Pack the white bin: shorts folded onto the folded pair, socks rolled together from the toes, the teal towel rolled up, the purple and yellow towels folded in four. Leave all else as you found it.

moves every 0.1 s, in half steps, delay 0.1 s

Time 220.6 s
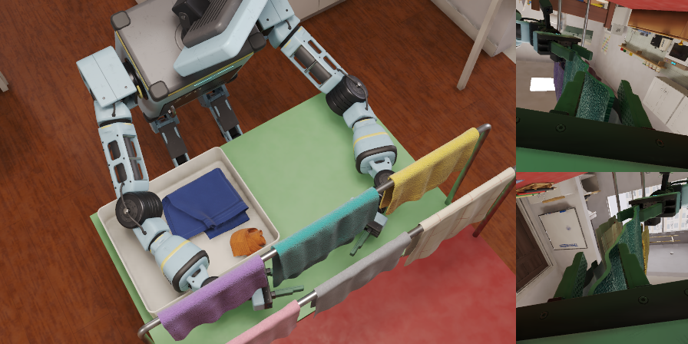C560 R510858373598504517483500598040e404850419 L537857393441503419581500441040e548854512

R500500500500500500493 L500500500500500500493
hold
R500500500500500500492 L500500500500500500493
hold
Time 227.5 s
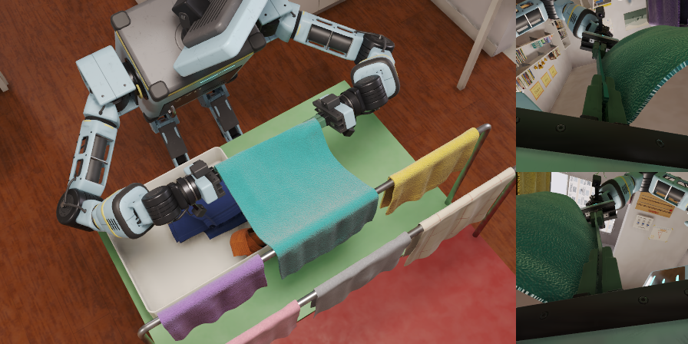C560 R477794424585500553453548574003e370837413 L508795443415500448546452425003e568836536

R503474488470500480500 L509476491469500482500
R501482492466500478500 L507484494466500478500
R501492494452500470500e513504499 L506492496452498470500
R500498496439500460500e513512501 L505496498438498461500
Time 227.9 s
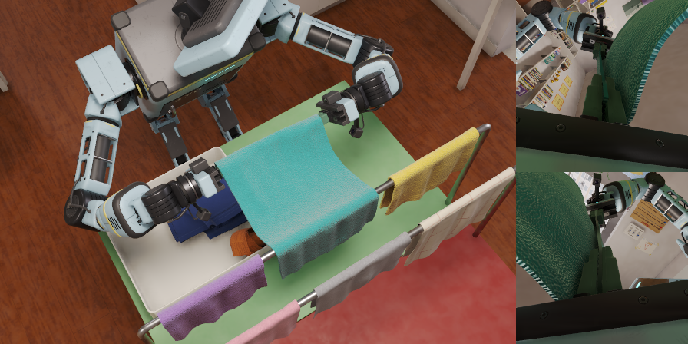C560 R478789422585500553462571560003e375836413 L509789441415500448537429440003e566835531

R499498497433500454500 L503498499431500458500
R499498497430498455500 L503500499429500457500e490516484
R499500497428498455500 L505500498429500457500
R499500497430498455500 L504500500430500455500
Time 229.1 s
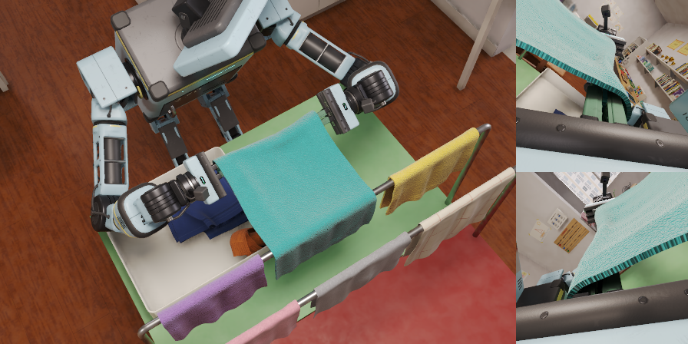C560 R478789422585500553546549426003e387847415 L510789441415500447454452574003e558847521

R498498499430498455500 L502500501430500455500
R497498501430498455500 L500500500430500455500e489508491
R500500500430498455500 L500500500431500458500
R500500500430498455500 L502498501429500457500
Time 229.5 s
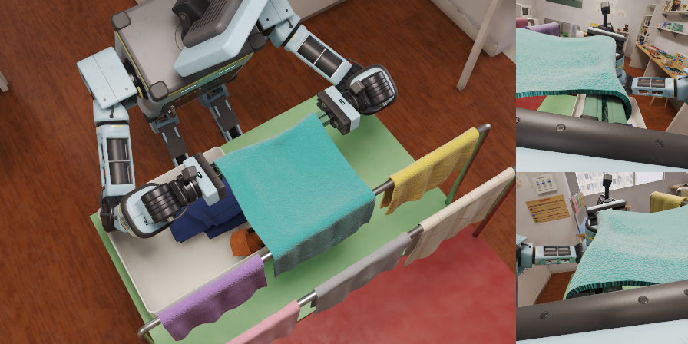C560 R478788422585500553553488416004e393849417 L510789441415500447448512584003e555849518

R498500499433498454500e512508503 L502500501430498455500
R498500499432498456500 L500500500432498456500
R498498499430498455500 L500500500432500456500
R500498500430498455500 L502500501430500455500
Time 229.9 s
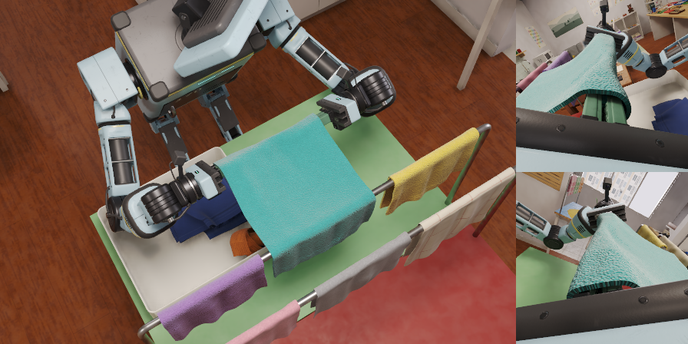C560 R478789421585500553539432438003e396851418 L510789441415500447461568562003e552852515

R500500500432498456500 L502500501429500457500
R500500500431498454500 L500500500429500457500
R498500499431500454500 L500500500430500455500
R497500501436500458500 L499500502435500460500
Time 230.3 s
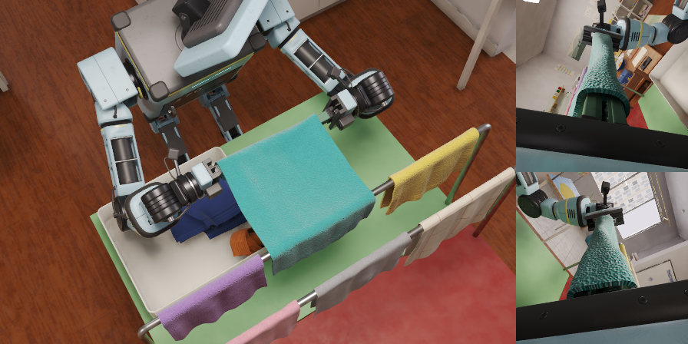C560 R479789421585500553510402484003e400852419 L510789441415499447489598516003e548854512

R499500502461500476500 L500500500461500476500
R500500500486500492500 L502500501486498492500
hold
L500500500500500500500
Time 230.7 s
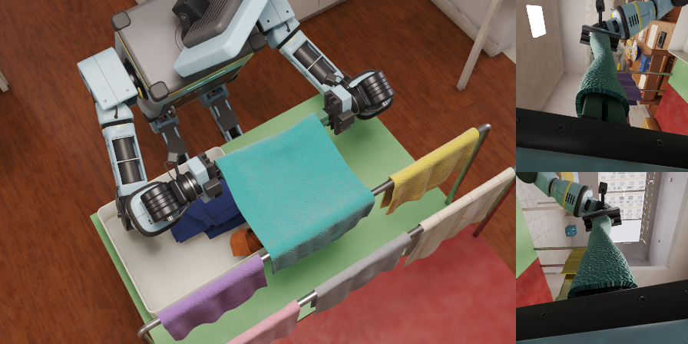C560 R478789422585500553491402515003e402853420 L510789441415499447509598485004e547854510

hold
hold
hold
hold
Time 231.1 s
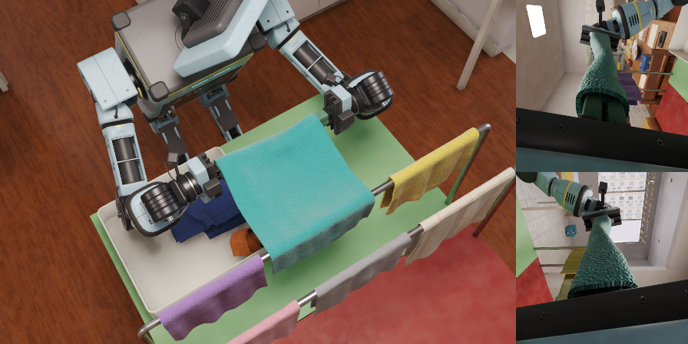C560 R478789421585500553491402515003e402853420 L510789441415500447509598485004e547854510

hold
hold
hold
hold
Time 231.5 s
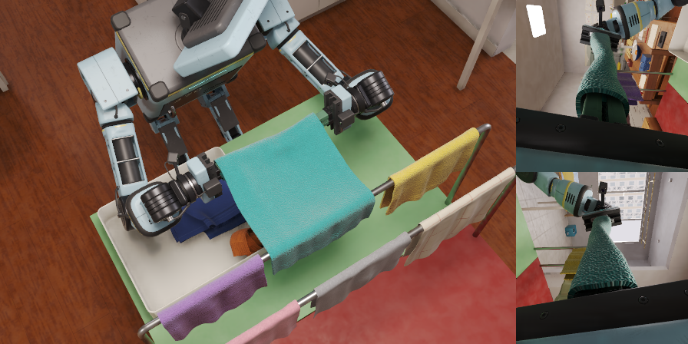C560 R478789421585500553491402515003e402853420 L510789441415500447509598485004e547854510

hold
hold
hold
hold
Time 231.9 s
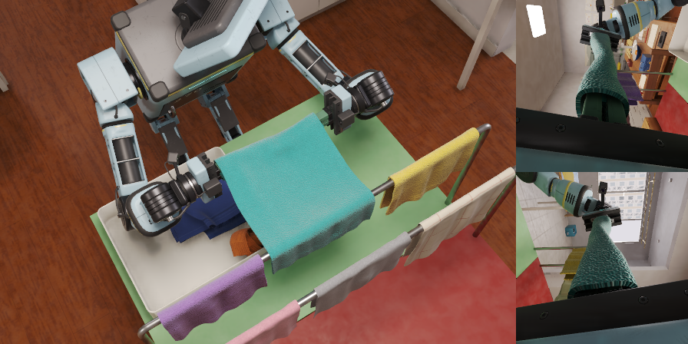C560 R478789421585500553491402515003e402853420 L510789441415500447509598485004e547854510

hold
hold
hold
hold
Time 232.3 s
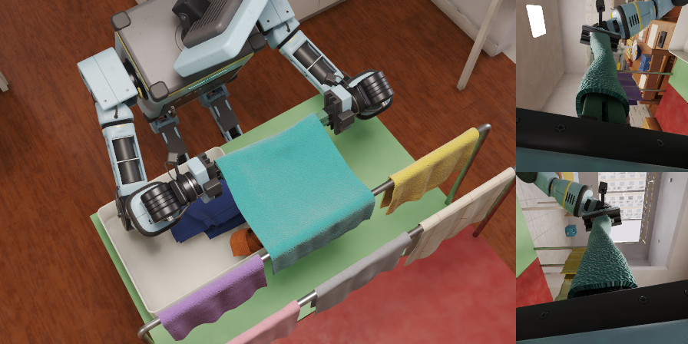C560 R478789421585500553491402515003e402853420 L510789441415500447509598485004e547854510

hold
hold
hold
hold
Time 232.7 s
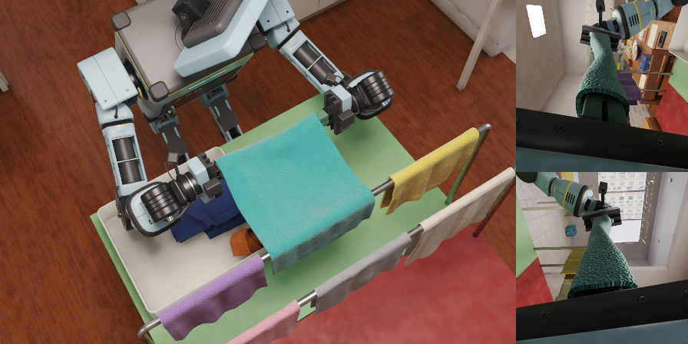C560 R478789421585500553491402515003e402853420 L510789441415500447509598485004e547854510

R498500504494500495500 L497500503494500495500
R499500508486502492500 L493500506487500490500
R495502511483504490500 L491502511483496488500
R492504514481506489500 L491504516482494487500
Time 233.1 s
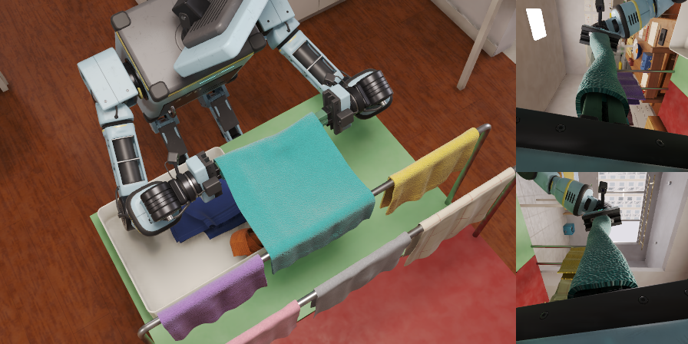C560 R478789422585500552488403520003e402854421 L509789441415500447512597480004e547854510

R489508519481508489500 L490506517482492487500
R488510521483510490500 L489508519483490488500
R488514523483510490500 L486512522483490488500e506522527
R485516524483512490500 L485514524483488488500
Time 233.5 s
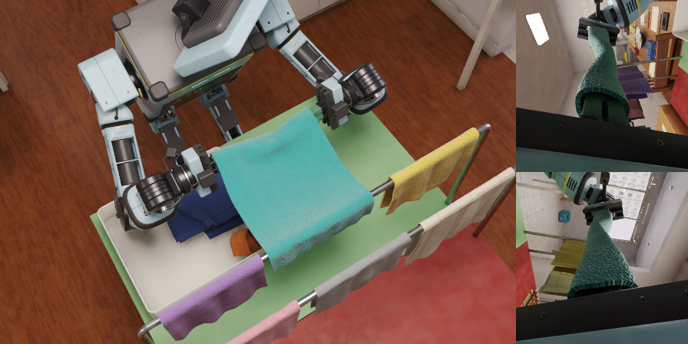C560 R476790426589500546482408534003e400858422 L507790445419501442523592469004e547858513

R484520526482512492500 L486520527483488488500
R483522528482512492500 L485522528484488486500
R483526528482514492500 L483524528484486486500
R483528528481514494500 L483526528484486486500
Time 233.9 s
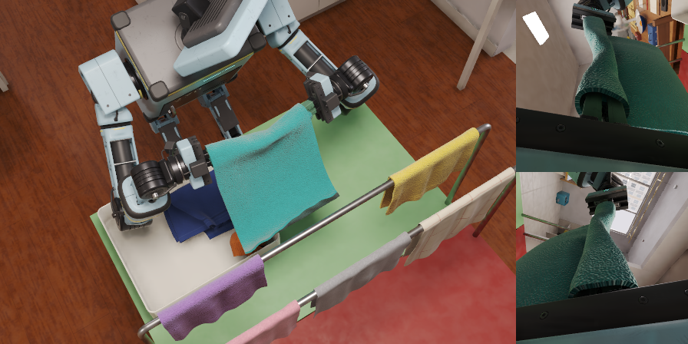C560 R472794432593500537480415548003e395864425 L503794451424500434535585461004e547864520

R484528526479512493500 L485526528485488485500
R485528524479512493500 L486528527487488485500
R486530522481512494500 L488528523487488485500
R487528520480510495500 L488528521485490485500
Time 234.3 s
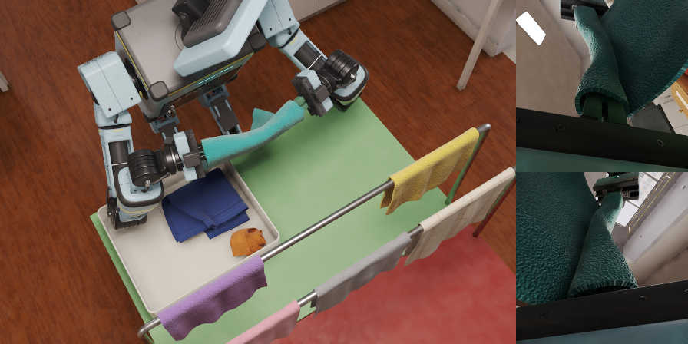C560 R469800438596500527482424563003e389871429 L499801457431500427548576456004e547871528

R488526517480508495500 L490526517485492485500
R488522512480508495500 L492522514488492483500
R491518509480506495500 L495516511488494483500
R495510506482504496500 L499510508489498486500
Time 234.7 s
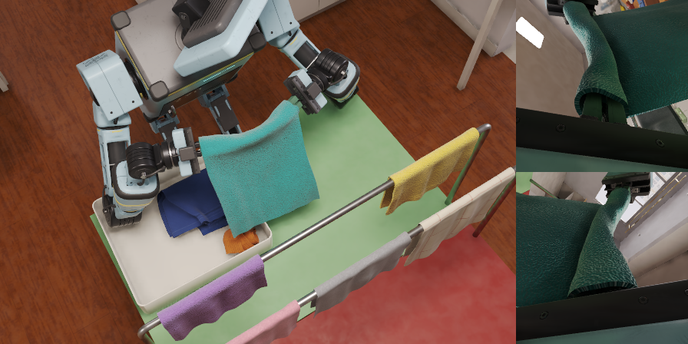C560 R466806442598500520485435575003e383876433 L497806460437500423559565452004e545876534

R497506501490502498500 L501504503493498490500
hold
R499500497500500500500
R496500498
